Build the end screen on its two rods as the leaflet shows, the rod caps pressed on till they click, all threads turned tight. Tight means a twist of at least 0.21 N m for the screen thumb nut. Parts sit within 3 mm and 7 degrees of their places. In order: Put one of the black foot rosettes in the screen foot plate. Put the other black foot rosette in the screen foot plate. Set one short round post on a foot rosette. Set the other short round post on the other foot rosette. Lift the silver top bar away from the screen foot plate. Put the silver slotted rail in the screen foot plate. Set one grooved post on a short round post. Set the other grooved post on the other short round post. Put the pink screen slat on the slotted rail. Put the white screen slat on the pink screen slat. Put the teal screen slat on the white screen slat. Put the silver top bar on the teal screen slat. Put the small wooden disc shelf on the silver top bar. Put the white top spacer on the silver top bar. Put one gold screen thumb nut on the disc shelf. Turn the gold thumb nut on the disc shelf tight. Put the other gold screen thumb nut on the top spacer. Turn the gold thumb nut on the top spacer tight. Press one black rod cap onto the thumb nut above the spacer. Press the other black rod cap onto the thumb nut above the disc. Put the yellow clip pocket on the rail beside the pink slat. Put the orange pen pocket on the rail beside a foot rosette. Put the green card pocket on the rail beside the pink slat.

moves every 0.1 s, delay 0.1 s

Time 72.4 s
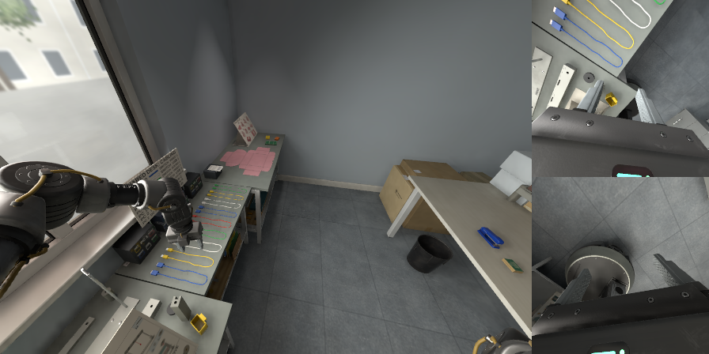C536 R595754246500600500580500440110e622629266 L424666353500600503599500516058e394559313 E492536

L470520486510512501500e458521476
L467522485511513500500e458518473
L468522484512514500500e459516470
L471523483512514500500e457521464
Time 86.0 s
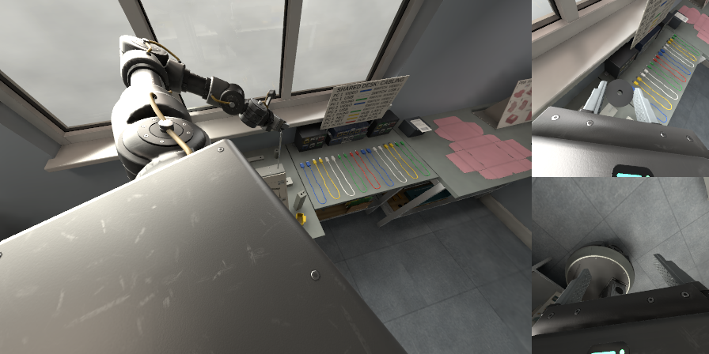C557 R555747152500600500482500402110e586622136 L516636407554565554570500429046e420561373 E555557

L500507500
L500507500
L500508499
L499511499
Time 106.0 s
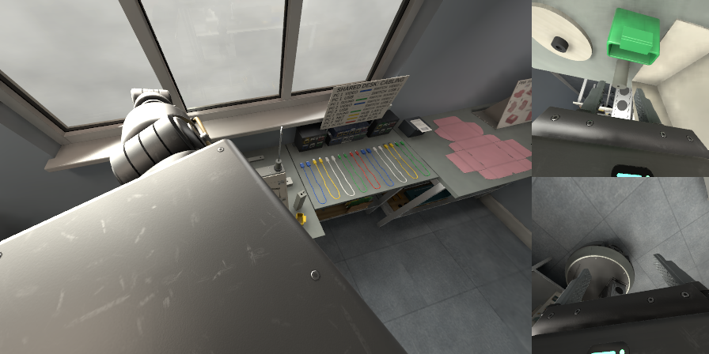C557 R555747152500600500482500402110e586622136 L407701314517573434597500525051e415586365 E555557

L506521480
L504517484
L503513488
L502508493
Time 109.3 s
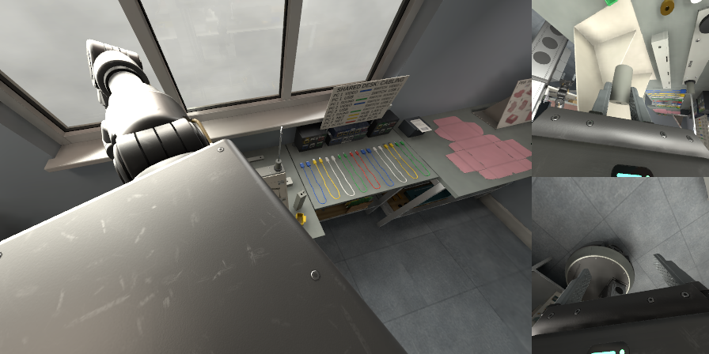C557 R555747152500600500482500402110e586622136 L422666340564573475537500593031e406559365 E555557

L507473523500480499500
L507473523500480500500
L508473524500480500500
L507473524500481499500
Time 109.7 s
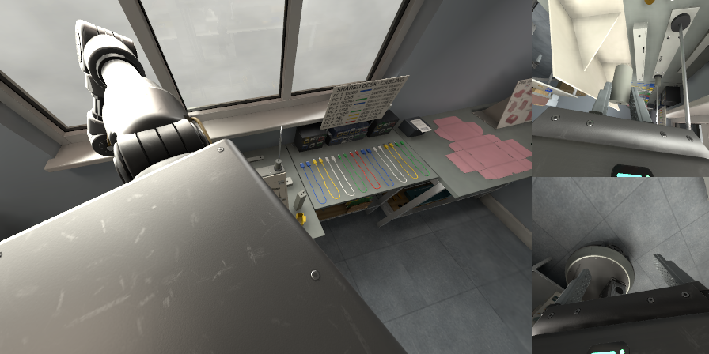C557 R555747152500600500482500402110e586622136 L425654350568573495508500600031e407551365 E555557

L506473524500481499500
L506473525500481499500
L507473525500480500500
L507472526500480500500
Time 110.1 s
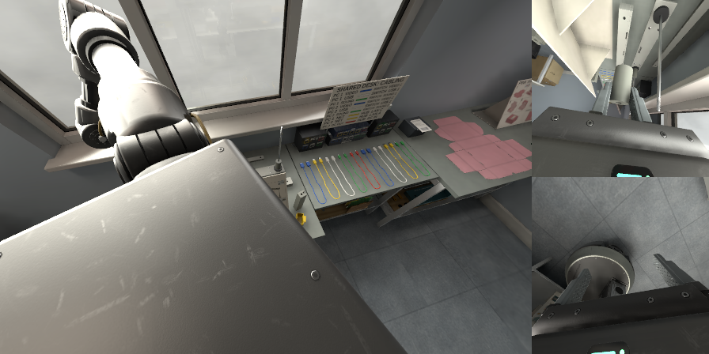C557 R555747152500600500482499402110e586622136 L428643361568572514479500598031e408542365 E555557

L507471526501481500500
L507471528501481499500e503467492
L506471529500480499500e501461487
L506472530500481500500e504461486
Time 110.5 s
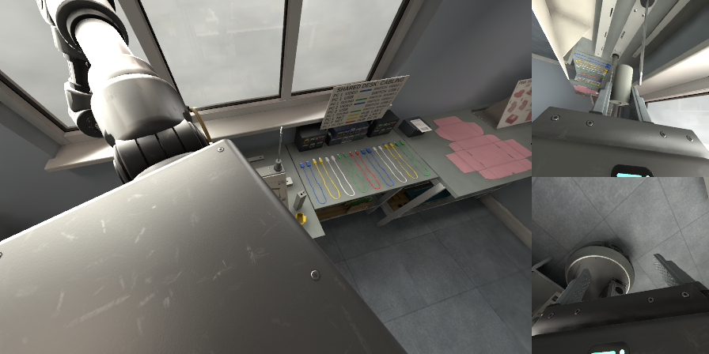C557 R555747151500600500482499402110e585622136 L431630374560572536449500586031e410524362 E555557

L506475530500482500500
L506488525500486500500
L504503518500489500500
L502511510500494500500
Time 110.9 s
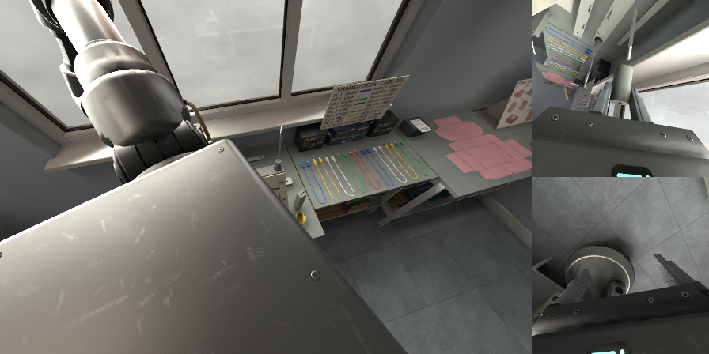C557 R555747152500600500482500402110e585622136 L433624384551572547433500574031e412515359 E555557

L500511504
L499509500500499500500
L500508499
L500505499
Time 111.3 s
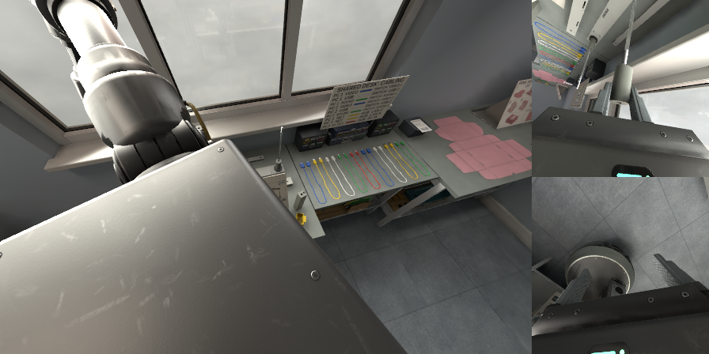C557 R555747151500600500482499402110e586622136 L434628385550572549430500571031e412519360 E555557

hold
L500500500
hold
hold
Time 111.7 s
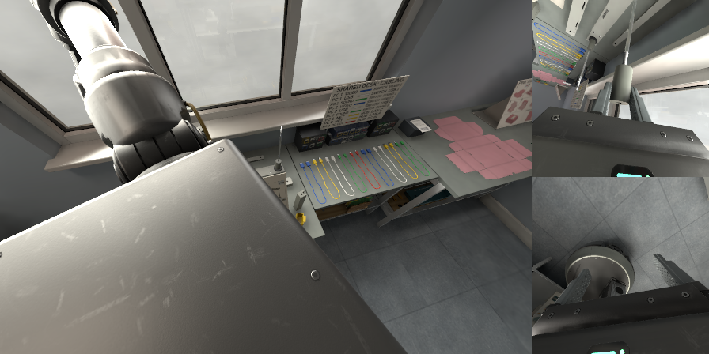C557 R555747152500600500482499402110e586622136 L434629385549572549430500571031e411520360 E555557

L501502500
L502505500
L501507500
L500508500
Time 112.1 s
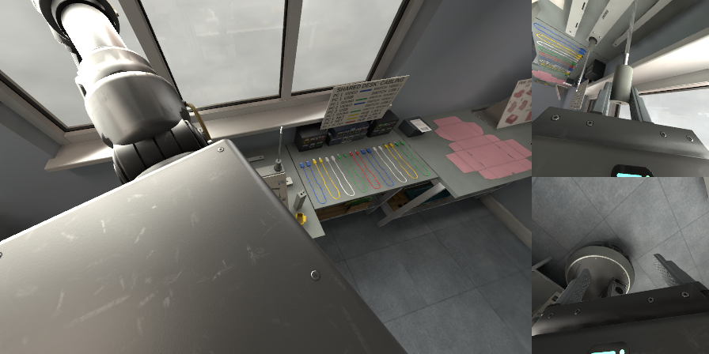C557 R555747152500600500482500402110e585622136 L434631385549572549430500571031e411521361 E555557

L500510500
L500513499
L500514499
L499513500
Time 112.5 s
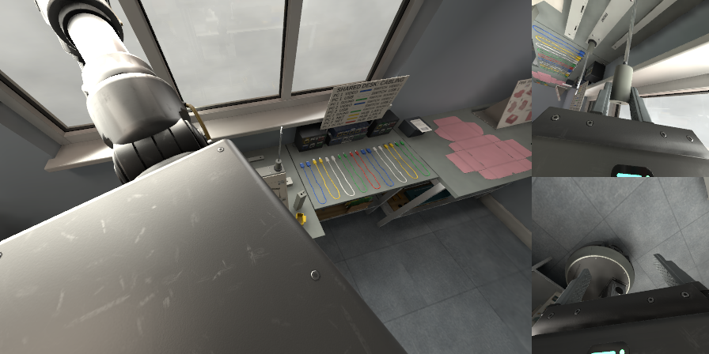C557 R555747152500600500482500402110e586622136 L434636385550572549430500571031e409527362 E555557

L499511500
L500508499
hold
hold
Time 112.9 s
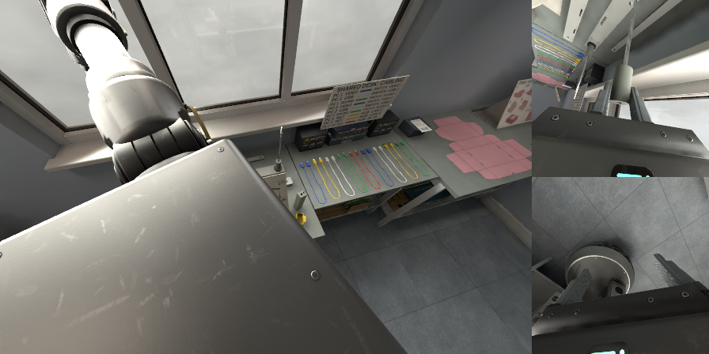C557 R555747152500600500482499402110e586622136 L434640385550572549430500571031e409531363 E555557

hold
L500505500500500501500
L500512501499500501500
L501517501499500501500
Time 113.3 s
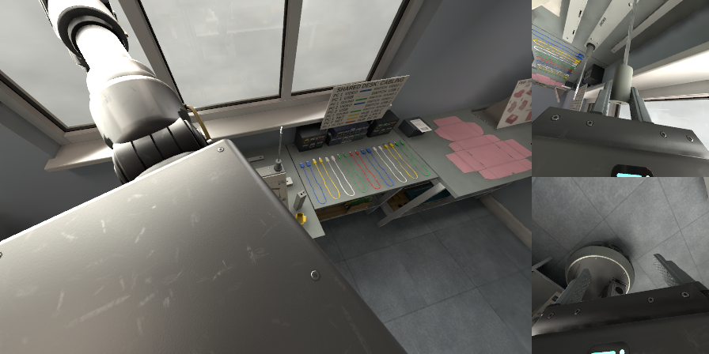C557 R555747152500600500482500402110e585622136 L434641385549572549430500571031e409531363 E555557

L501521501499500501500
L501528500
L500535500
L500541500
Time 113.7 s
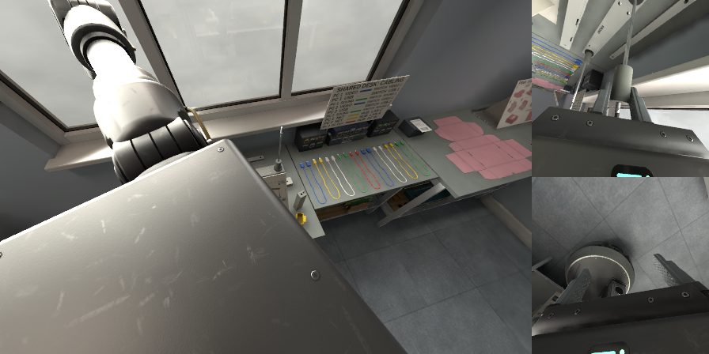C557 R555747152500600500482500402110e586622136 L434652386548573548430500571031e408539365 E555557

L499543500
L500544500
L500544500
L500545500
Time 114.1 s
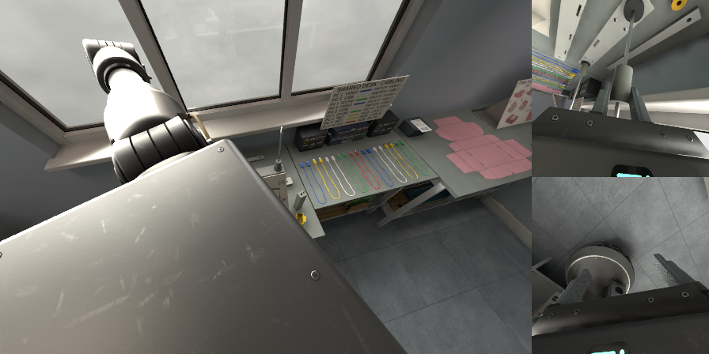C557 R555747152500600500482500402110e586622136 L434670386549573548430500571031e407558366 E555557

L500545500
L500544500
L500544500
L500542500
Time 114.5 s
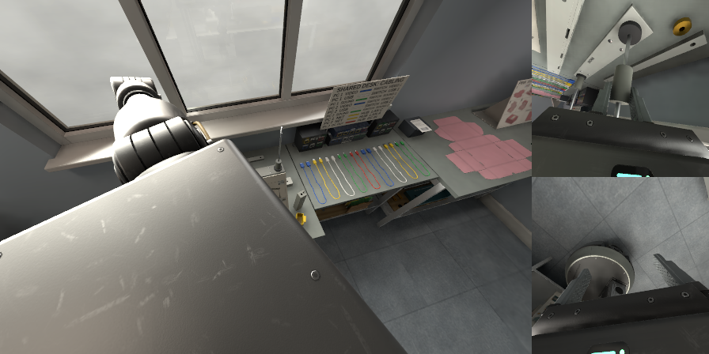C557 R555747152500600500482500402110e586622136 L434691386549573548430500571031e410581363 E555557

L500537500
L500528500
L500519500
L500512500
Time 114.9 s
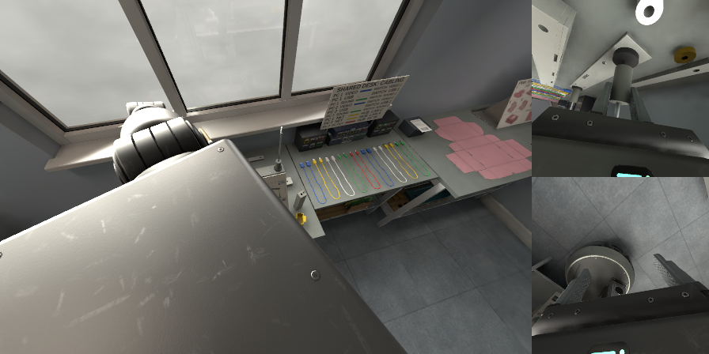C557 R555747152500600500482500402110e586622136 L434703386548573548430500571031e411592359 E555557

L500508500
L500504500
hold
L500500500
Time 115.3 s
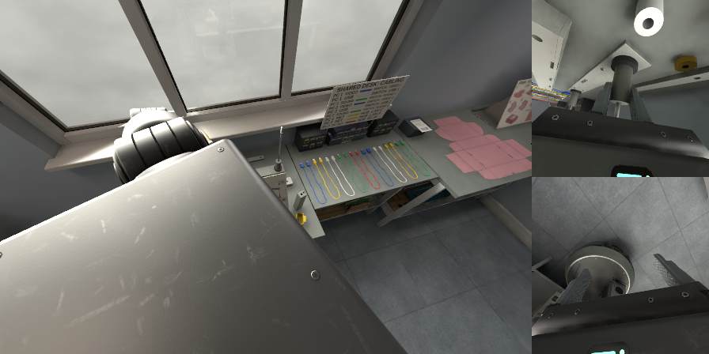C557 R555747152500600500482500402110e586622136 L434706386548573548429500571031e412596357 E555557

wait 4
L501500500
hold
hold
hold
L500500500500500500511
hold
hold
hold
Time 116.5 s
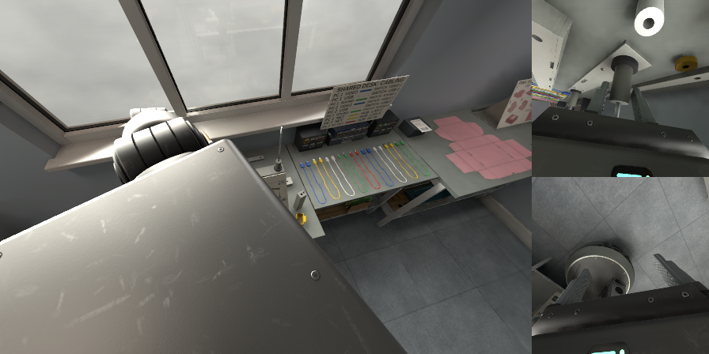C557 R555747152500600500482500402110e586622136 L434706386548573548429500571042e412596357 E555557

L499497498
L495493495
L491487492
L489483489499500501500
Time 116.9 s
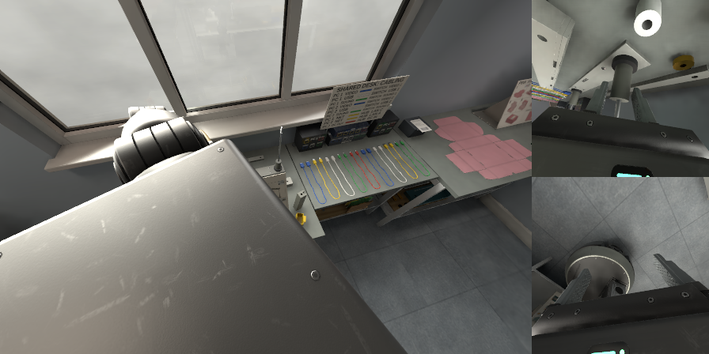C557 R555747152500600500482499402110e586622136 L433704384548573548429500571042e411594357 E555557

L487482487497501503500
L486484488494503506500
L486486488492505509500
L484486488489506511500
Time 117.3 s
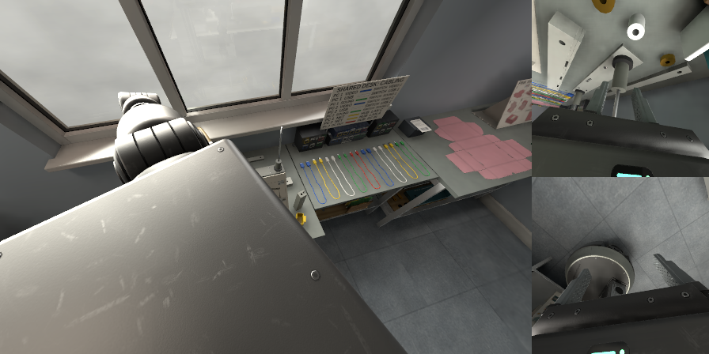C557 R555747152500600500482500402110e586622136 L427697379543580541432499573042e409582362 E555557

L482487487488506513500
L481486487488506514500
L481486487488505514500
L480485487488505515500
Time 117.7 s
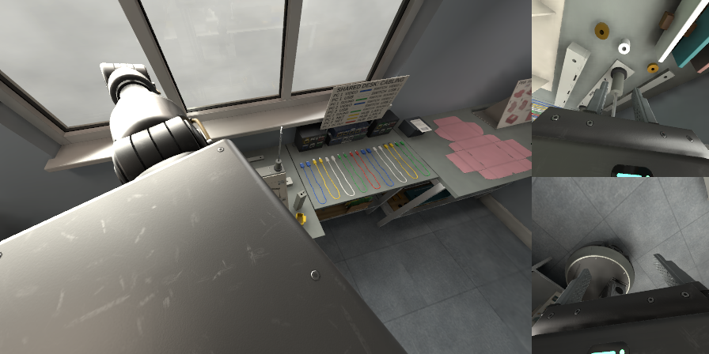C557 R555747152500600500482500402110e586622136 L419691373529593523438499579042e408565366 E555557

L481486489488506515500
L481485491489506514500
L482483499491505513500
L488482512493504510500
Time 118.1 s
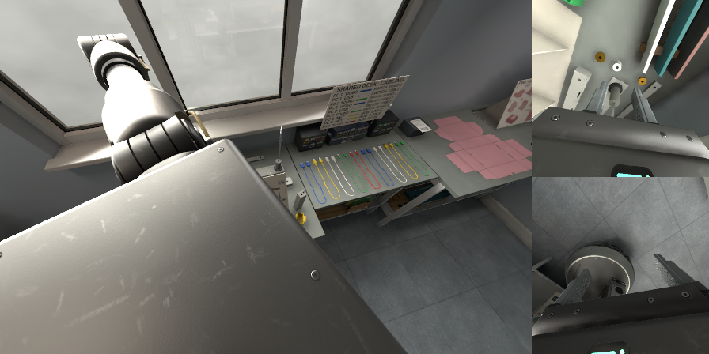C557 R555747152500600500482500402110e586622136 L412685369512599509444500583042e408555366 E555557

L496483528495502506500
L504484543498501503500
L510484551499502503500
L514484551500503505500
